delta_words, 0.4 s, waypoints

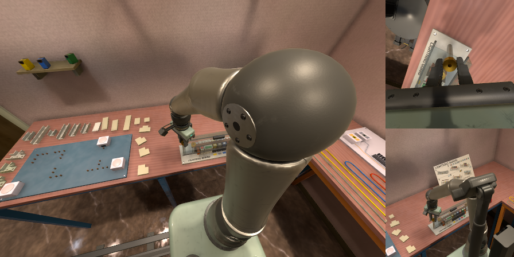R -45 516 364, 0 100 0, -69 0 72, 24. Base. Head -12 49. Camera 632, 0 75 66, 100 0 0

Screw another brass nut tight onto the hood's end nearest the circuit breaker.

R right 1 down 1 cw 48 close 24 B500500500 E500500
